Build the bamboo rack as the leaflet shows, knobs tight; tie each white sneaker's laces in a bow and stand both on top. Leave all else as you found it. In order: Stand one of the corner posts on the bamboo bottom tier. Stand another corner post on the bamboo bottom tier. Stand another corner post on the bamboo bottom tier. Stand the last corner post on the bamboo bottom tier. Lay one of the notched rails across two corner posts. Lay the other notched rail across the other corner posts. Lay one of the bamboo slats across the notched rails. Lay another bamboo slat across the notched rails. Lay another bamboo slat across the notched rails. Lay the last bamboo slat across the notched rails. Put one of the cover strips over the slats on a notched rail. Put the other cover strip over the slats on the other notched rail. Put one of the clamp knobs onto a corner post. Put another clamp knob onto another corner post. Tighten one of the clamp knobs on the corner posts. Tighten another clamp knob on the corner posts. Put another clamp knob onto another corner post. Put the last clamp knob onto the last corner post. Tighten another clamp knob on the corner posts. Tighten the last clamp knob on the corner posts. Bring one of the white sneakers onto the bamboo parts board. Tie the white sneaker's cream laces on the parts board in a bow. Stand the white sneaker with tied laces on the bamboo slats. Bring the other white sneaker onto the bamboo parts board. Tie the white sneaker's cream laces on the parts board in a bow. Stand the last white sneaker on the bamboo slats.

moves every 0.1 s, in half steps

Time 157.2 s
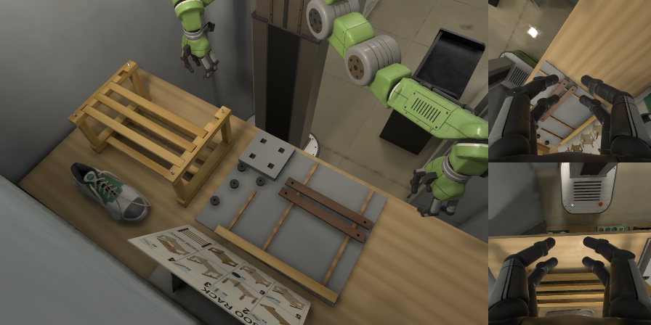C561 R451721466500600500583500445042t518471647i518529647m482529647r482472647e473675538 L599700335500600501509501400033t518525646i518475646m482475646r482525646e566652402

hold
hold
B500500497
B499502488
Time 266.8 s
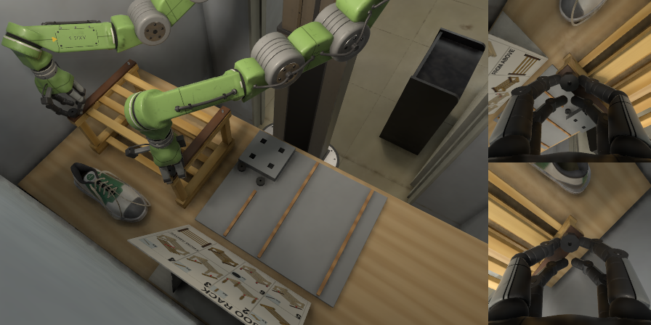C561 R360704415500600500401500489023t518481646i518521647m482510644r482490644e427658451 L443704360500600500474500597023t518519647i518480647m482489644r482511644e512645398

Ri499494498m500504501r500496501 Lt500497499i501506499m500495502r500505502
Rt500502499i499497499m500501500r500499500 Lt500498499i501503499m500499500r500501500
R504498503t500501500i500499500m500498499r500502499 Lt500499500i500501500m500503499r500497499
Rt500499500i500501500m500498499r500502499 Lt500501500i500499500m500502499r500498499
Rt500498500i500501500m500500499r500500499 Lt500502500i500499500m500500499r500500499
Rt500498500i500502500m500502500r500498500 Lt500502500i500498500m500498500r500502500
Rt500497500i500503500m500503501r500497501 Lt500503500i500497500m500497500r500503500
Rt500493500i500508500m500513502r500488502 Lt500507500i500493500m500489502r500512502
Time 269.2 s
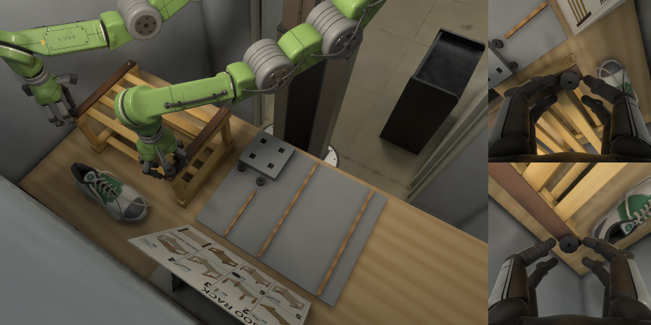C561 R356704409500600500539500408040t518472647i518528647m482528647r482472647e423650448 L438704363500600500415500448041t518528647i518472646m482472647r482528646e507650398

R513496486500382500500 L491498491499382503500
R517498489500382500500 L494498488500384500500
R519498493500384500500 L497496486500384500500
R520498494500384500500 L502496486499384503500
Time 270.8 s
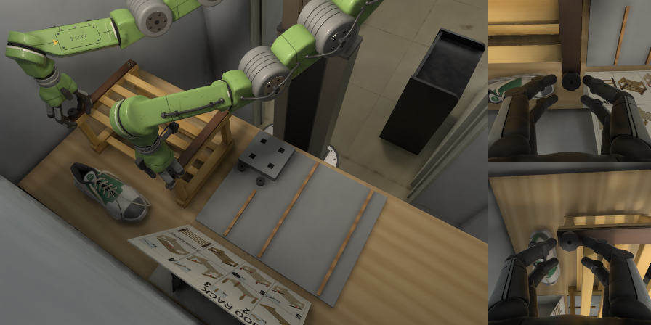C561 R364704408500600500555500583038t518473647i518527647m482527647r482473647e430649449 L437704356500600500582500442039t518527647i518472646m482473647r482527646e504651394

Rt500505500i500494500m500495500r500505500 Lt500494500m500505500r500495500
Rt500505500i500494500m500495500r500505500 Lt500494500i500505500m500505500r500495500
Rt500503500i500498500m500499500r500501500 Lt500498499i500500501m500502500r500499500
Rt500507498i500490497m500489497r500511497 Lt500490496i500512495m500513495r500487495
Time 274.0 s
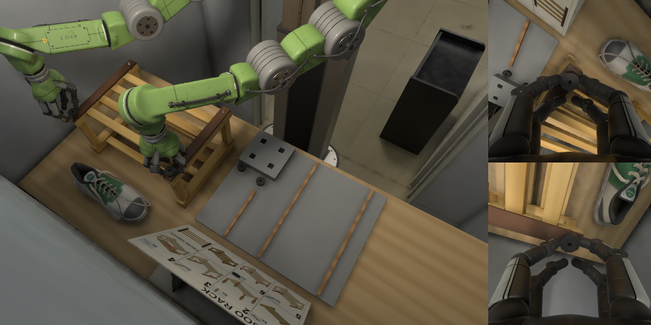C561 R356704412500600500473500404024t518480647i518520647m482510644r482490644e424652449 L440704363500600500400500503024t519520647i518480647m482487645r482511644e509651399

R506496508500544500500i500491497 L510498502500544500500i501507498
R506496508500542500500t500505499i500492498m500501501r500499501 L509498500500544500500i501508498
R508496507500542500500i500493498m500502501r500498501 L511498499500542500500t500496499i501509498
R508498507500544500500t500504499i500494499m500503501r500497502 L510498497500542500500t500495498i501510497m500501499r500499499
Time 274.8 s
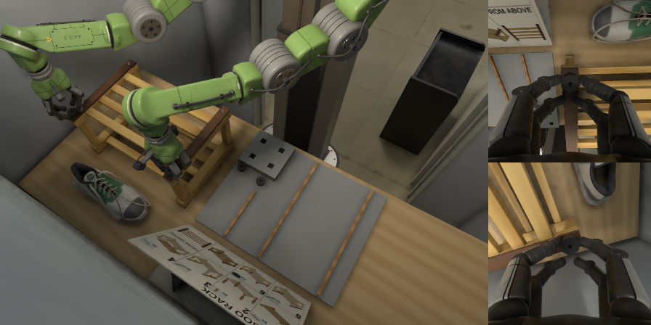C561 R358704413500600500422500438024t519481647i518521647m482514646r482485646e425655450 L442704361499600500421500562022t519520647i518482646m482487644r482511644e511650398

R509496509500542500500i499497499m500502500r500498500 L510498502500542500500t499491497i501513495m500505498r500495498
R509496509500542500500 L510498502502544499500i501512496m500503499r500497499
R511496508500544500500i500495499m500499500r500501500 L510498502502544499500t499494498i501510497m500499501r500501501
R511496508501544502500t500503499i500492498m500496499r500504499 L509498500500542500500t499495499i501507498m500496502r500504502
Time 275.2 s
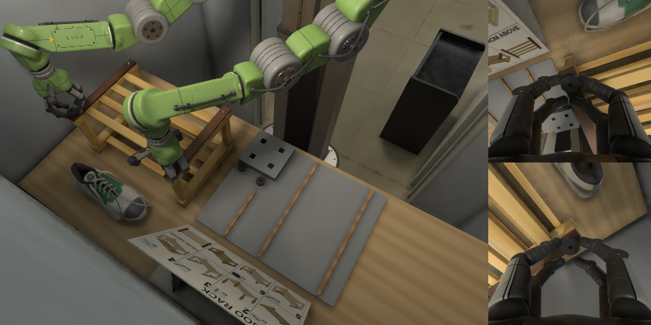C561 R359704414500600500406500466025t519481646i518521647m482515646r482485646e426657451 L443704361500600500444500583022t519519647i518482646m482490643r482508643e511649398

R510498506500540500500t500506498i500488496m500493497r500507497 L509498500500542500500t499497499i501506498m500495502r500505502
R511496503500536500500t500505499i500490497m500495498r500505498 L508500498500544500500i501505498m500495501r500505501
R509496504500528500500m500498499r500502499 L508500498500538500500t499498499i501504498m500495501r500505501
Ri500493498m500501501r500499501 L509498500500528500500i501502499m500496501r500504501
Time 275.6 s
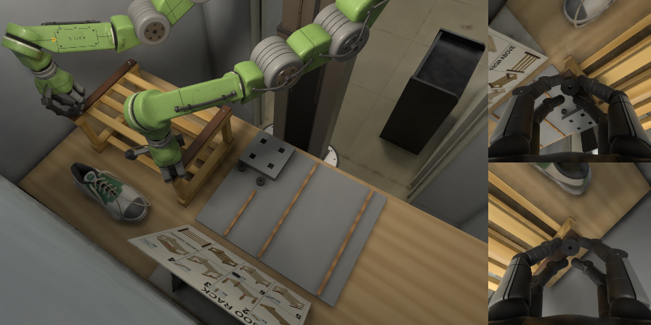C561 R360704414500600500401500488021t519482646i518520647m482510644r482490644e427658451 L443704360499600500470500595019t519518646i518483645m482484645r482514645e511648398

R505496504500504500500t500502499i500494498m500503501r500497501e496498497 L507498501500516500500t500498499i501504499m500500501r500500501e496482497
Rt500501499i500496498m500504501r500496501e495502496 Lt500495499i501508498m500505499r500495499
Ri500496499m500504501r500496501 Lt500493498i501511497m500508497r500492497
R505496504t499500500i500497499 L507498501499500498500i501510497
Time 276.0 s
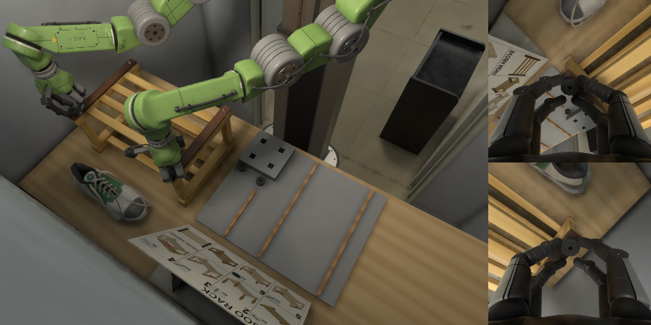C561 R360704414500600500401500489022t519482646i518520646m482513645r482487645e427659451 L443704360499600500474500597018t519518646i518484646m482487644r482511644e512646398

Rt500502500i500493499m500499500r500501500 Li501508498m500502500r500498500
Rt500505499i500489497m500494498r500506498 Lt499496499i501505499m500497502r500503502
Rt500503499i500494498m500497499r500503499 Lt500498500i501503500m500498501r500502501
Rt500499500i500501500m500502501r500498501 L506500503t501500500i500501500m500501499r500499499
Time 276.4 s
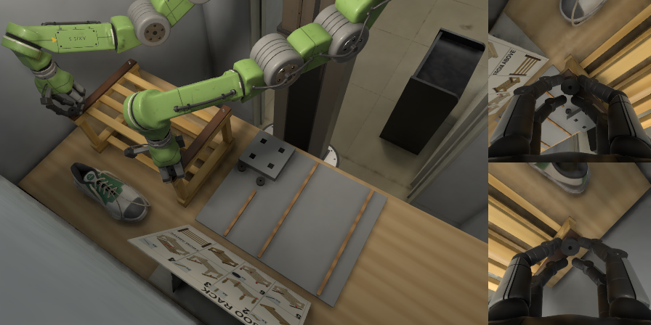C561 R360704414500600500401500489022t518482646i518520647m482511644r482489644e427659451 L443704360500600500475500597019t519519647i518483646m482488644r482510644e511646398

Ri500502500m500505501r500495501 Lt500501500i500500499m500501499r500499499
Rt500498500i500502500m500505501r500495501 Lt500501499i500499499m500499499r500501499
Rt500497500i500502500m500504500r500496500 Lt499502500i500498500m500497500r500503500
Rt500496500i500503500m500504500r500496500 Lt500503500i500497500m500496500r500504500
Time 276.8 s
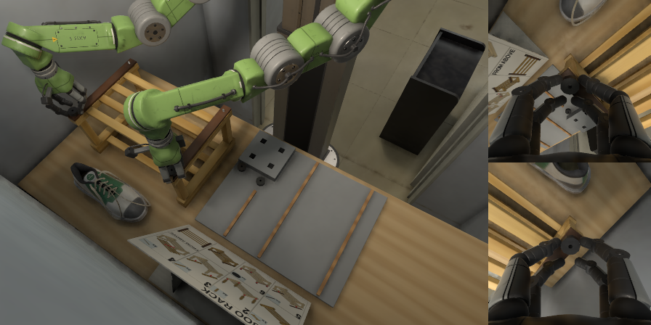C561 R360704415500600500401500489027t518480646i518523647m482516645r482484645e427659451 L443704360500600500475500597023t519520646i518482646m482488643r482510643e511646398

Rt500492500i500507500m500510501r500490501 Lt500508500i500490500m500489502r500513502
Rt500494500i500505500m500510501r500490501 Lt500507500i500489500m500488502r500514502
Rm500508501r500492501 Lt499505500i500492500m500489502r500512502
Li500498501m500493502r500508502
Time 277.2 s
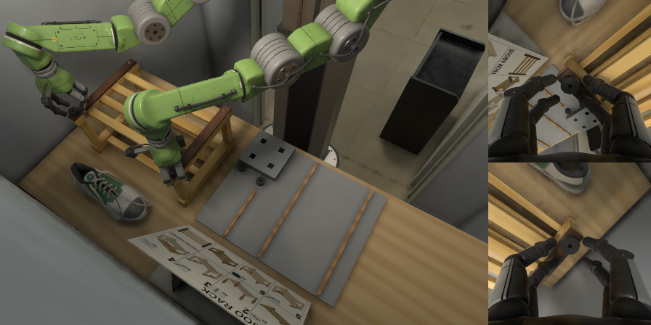C561 R360704415500600500401500489039t518473646i518528647m482525646r482475646e427659451 L443704360500600500475500597040t519528647i518472646m482477645r482523645e511646398

Rm500503500r500498500 Lm500496501
Li500501500
Rm500501500r500499500
Lm500499500
R502496504500488500500 L506498503501488502500
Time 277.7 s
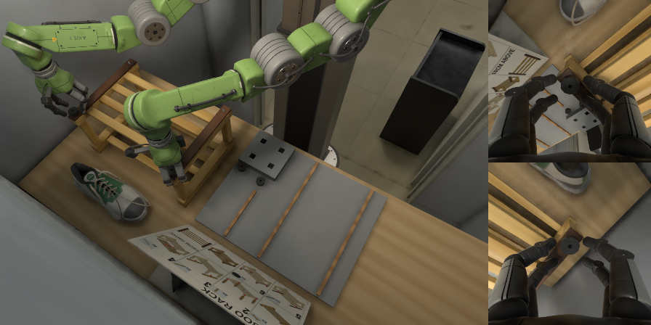C561 R360704415500600500401500488040t518472646i518528647m482528646r482473646e426659451 L443704360500600500474500596040t518528647i518472646m482472646r482527647e511646398

R499496507500464500500 L509496509501466502500
R496496505501436502500 L506496512500438500500
R493496499501412502500 L499498516500412500500
R490498494500398500500 L496500513500396500500
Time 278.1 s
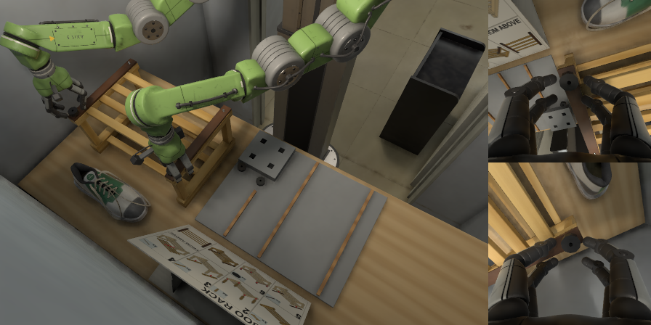C561 R358704415500600500419500441040t518472646i518528647m482528646r482473646e426657451 L444704362500600500430500571040t518528647i518472646m482472646r482527647e512649399

R491498491500392500500 L491498509498390501500
R494496489500400500500 L490498507498400501500
R499496489500422500500 L494498505500422500500
R502496495500450500500 L497498504501450502500
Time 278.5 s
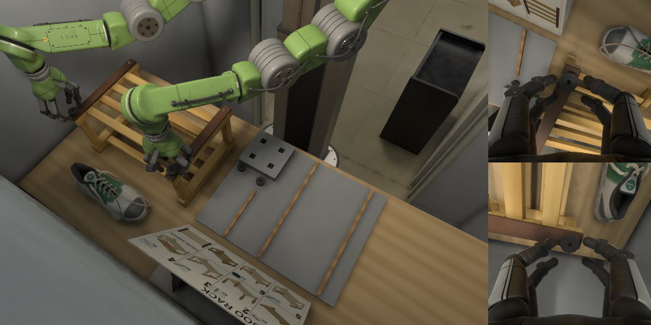C561 R357704413501600500471501404040t518472646i518528647m482528646r482472646e424654450 L441704364500600500401500514040t518528647i518472646m482472646r482527647e510651399

R504496498498478501500 L501498502501478502500
hold
L505498502500500500500
hold
Rt500505500i500494499m500495500r500504500 Lt500495500i500505500m500505500r500495500
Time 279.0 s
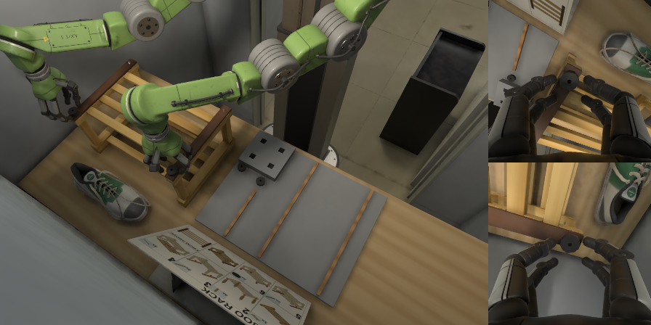C561 R356704413500600500477500403040t518472646i518528647m482528646r482472646e424653450 L441704364500600500400500509040t518528647i518472646m482472646r482527647e510651399

R503498501m500490500 Li500510500m500510500
Ri500495500m500496500r500504500 L505498502t500495500i500504500m500505500r500495500
Rt500504500i500496500m500495500r500504500 Lt500495500i500505500m500505500r500495500
R504496503500508500500t500504500i500496500m500497500r500504500 L507498501500510500500t500495500i500503500m500503500r500495500
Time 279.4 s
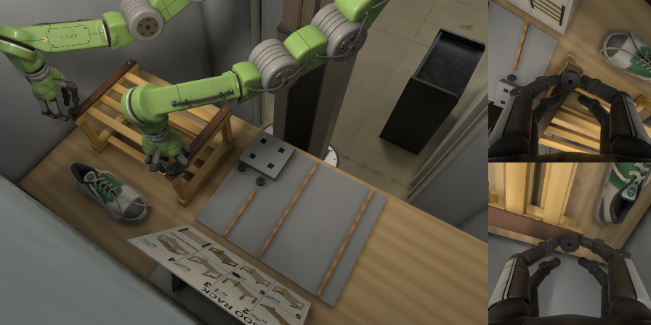C561 R356704412500600500476500403029t518478646i518523647m482521646r482477646e424653450 L441704364500600500400500509028t518522647i518479646m482479646r482522647e510651399

R505496506500526500500t500504500i500496500r500504500 L507498501500526500500t500492497i500512496m500512496r500489496
R506496508500538500500t500504498i500494498m500494498r500506498 L509498500500538500500t500483493i500526489m500525489r500476489
R508498507500542500500t500513495i500480492m500481492r500518493 L511498499500542500500t500477489i500533483m500530484r500471484
R508498507501544502500t500521491i500469485m500472486r500528487 L511496499500544500500t500481492i500528487m500517491r500483492
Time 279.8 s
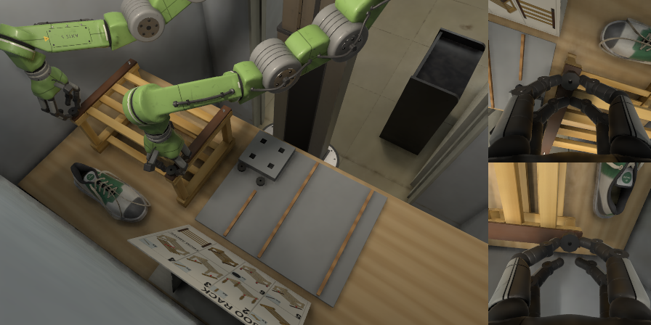C561 R357704413500600500455500411023t518481646i518520646m482513644r482486644e424654450 L442704364500600500405500532022t519520646i518482646m482495641r482506641e511651399

R508496507501544502500t500520491i500471486m500478489r500522489 L508496498500544500500t500481493i500526489m500511496r500489496
R508496507500542500500t501519492i500472488m500488495r500512495 L508496498500542500500t499484494i500523491m500508497r500492497
R508496507500542500500t501516494i500476491m500492497r500508497 L510496497498542501500t499485495i500521492m500506498r500494498
R508496507500544500500t501514495i500479492m500495498r500506498 L510498497498544501500t499488496i500518494m500504499r500496499
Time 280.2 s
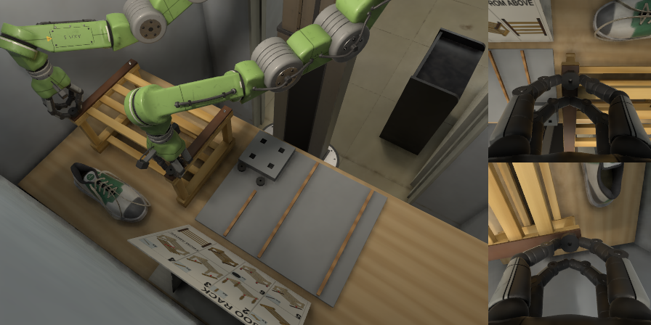C561 R357704414500600500429500429022t518482646i518520646m482504641r482493642e425656451 L443704363500600500420500559022t519520646i518482646m482495642r482506642e512650399

R510496506500544500500t501512496i500481494m500497499r500504499 L507498496500544500500t499490496i501514495m500501500r500499500
R510496506500544500500t501510497i500484495m500499500r500501500 L507498496500544500500t499491497i501511496m500499501r500502501
R510496506500544500500t501509497i500486495m500501501r500499500 L508498498500544500500t499493498i501509497m500497501r500504501
R509498504500534500500t501507498i499489497m500503502r500497501 L508498498500536500500t499494499i501508498m500495502r500505502
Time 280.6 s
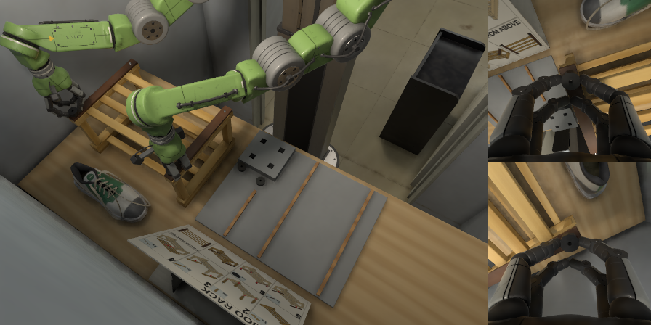C561 R359704415500600500411500455023t518481646i518520647m482506642r482492643e426658451 L444704362500600500442500581024t520521647i518481646m482493643r482509643e513649399

R506498503500518500500t501506498i499491497m500505502r500496502 Lt498495499i501507498
Rt501505499i499492498m500506502r500495502 Li501508498m500496501r500503501
Rt501504499i499493498m500505502r500495502 Li502507498m500497501r500503501
Ri499494498m500504501 Lt499496498i502506498m500497501r500503501
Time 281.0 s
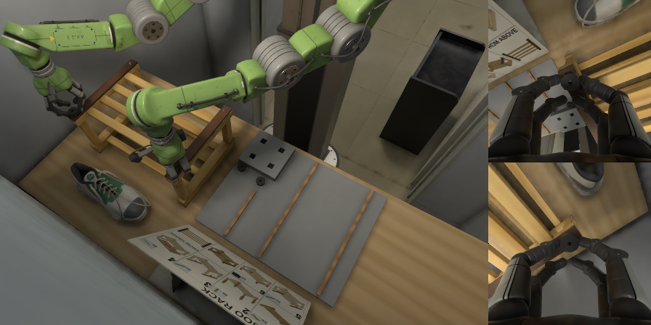C561 R359704415500600500408500461024t518480647i518520647m482511644r482487645e426658451 L444704361500600500449500586024t519520647i518480647m482488645r482513645e513648399

R506498503500508500500i499494499 L505498504500506500500t500497499i502505499m500497501r500503501
R508498503500518500500i499493498m500501500 L505498502500518500500i502506498m500499500r500501500
R508498503500526500500t501506498i499492497m500499499r500501499 L507500501500526500500t500494498i502510497m500503499r500497499
R509498504500530500500i499490497m500497499r500502499 L506500499502528499500i502512496m500505498r500495498
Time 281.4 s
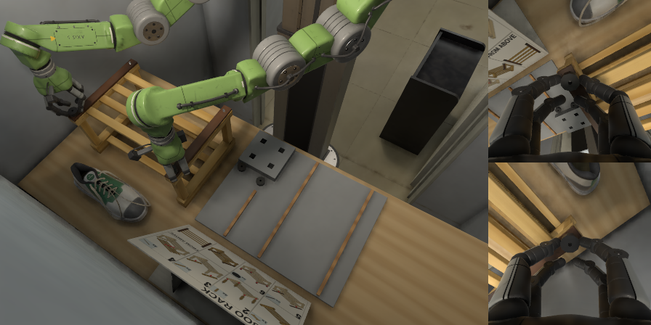C561 R359704415500600500404500471025t518480647i518521647m482513645r482486645e426658452 L444704361500600500459500591024t519520647i518480647m482487645r482515645e513648399

R509496504500530500500i499490497 L506498499502528499500t499493497i502512496
R509496504500530500500t500507498i499488497m500496499r500503499 L509498500500528500500t499494498i502511496
R509496504501522502500i499488496 L509498500500522500500i502510497r500499500
Rt500506498i499489497m500499500 Li502511496
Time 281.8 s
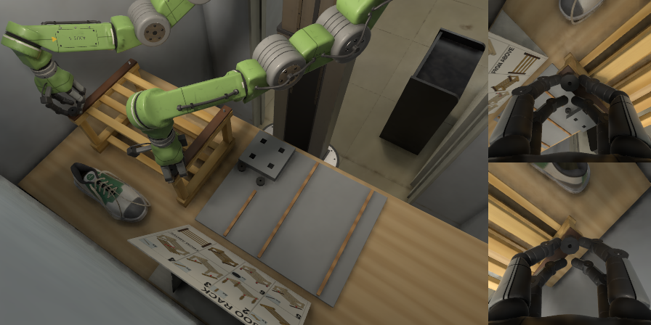C561 R360704415500600500400500491023t518481647i518521647m482509644r482488644e427659452 L444704360500600500476500597023t519520646i518481647m482491643r482511643e513647398

R505496506500504500500t500505498i499490497m500501500r500499500 Lt499493498i502511496
Rt501504499i499492498m500503501r500497501 Li502511497
Rt501503499i499493498m500504501r500496501 Lt499493498i503510497
Ri499493498r500497501 Lt499494498i503510497m500499500r500501500
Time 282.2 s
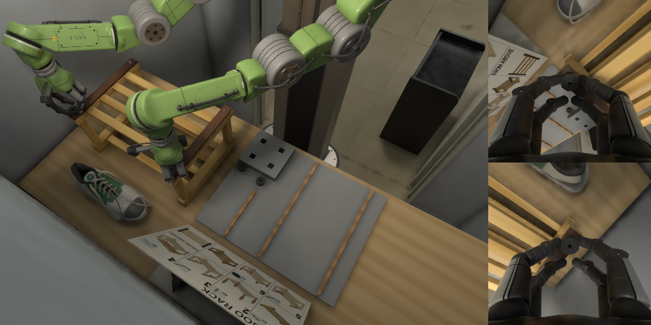C561 R360704416500600500400500492024t519481647i518521647m482512644r482486644e427659452 L445704360500600500478500597024t519520647i518481647m482491643r482510644e513647398

Rt500502499i499497499m500501500r500499500 Lt500497499i501505498
Rt499500500i500499500m500498499r500502499 Lt501500500i500501500m500501500r500499500
Rt499499500i500501500m500499499r500501499 Lt500501500i500499500m500499500r500501500
Rt500498500i500501500m500500499r500499500 Lt500501500i500498500m500498500r500502500
R504498503t500498500i500502500m500502500r500498500 Lt500502500i500498500m500497500r500503500
Rt500497500i500502500m500503501r500497501 Lt500503499i500497499m500497500r500503500
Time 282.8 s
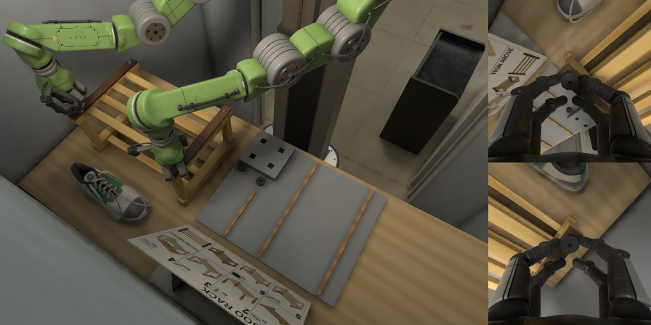C561 R360704416500600500400500493028t518479647i518523647m482512643r482486644e427659452 L445704361500600500477500597028t519523647i518479647m482489643r482512644e513647398

Rt500492500i500508500m500513502r500489502 Lt500508500i500492500m500487502r500512502
Ri500506500m500515503r500488502 Lt499506500m500485503r500514503
R504496500m500513502r500489502 Lm500486502r500513502
Rt500498500 Lm500492501
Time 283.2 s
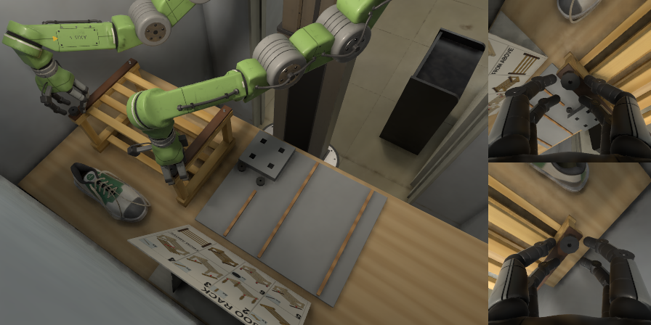C561 R360704416500600500400500492042t518471647i518529647m482526646r482474646e427659452 L445704360500600500477500597042t519529647i518472647m482475646r482525646e513647398

Rm500504500r500496500 L504498503m500495501
Rr500498500 Lr500502501
hold
Lr500501500
R503494501 L503494501
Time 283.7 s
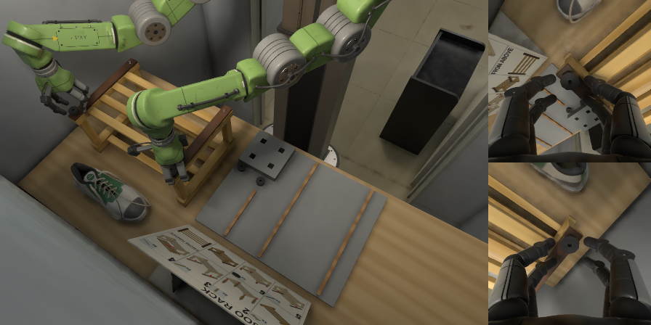C561 R360704416500600500400500492043t518471647i518530647m482529646r482471646e427659452 L445704361500600500477500597043t518530647i518471647m482471647r482529647e513647398

R504486500 L503488501
R505472502 L504474500
R505460502 L505462502
R521462498500490500500 L520462499500480500500
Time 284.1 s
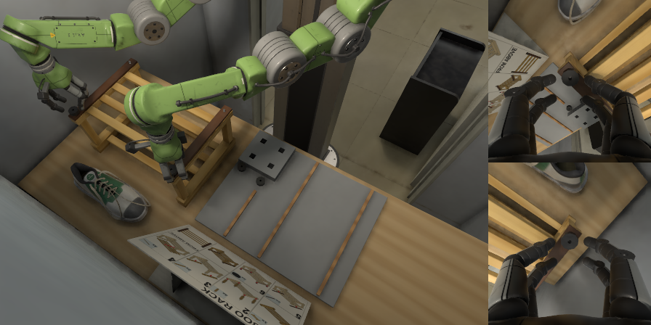C561 R360700416500600500400500492043t518471647i518530647m482529646r482471646e426658451 L445700360500600500477500597043t518530647i518471647m482471647r482529646e513645398

R553480489500472500500 L546478494500444500500
R582494480500456500500 L566492488500418500500
R601496473502446499500 L575498488500408500500
R611496470502442499500 L575498488500404500500
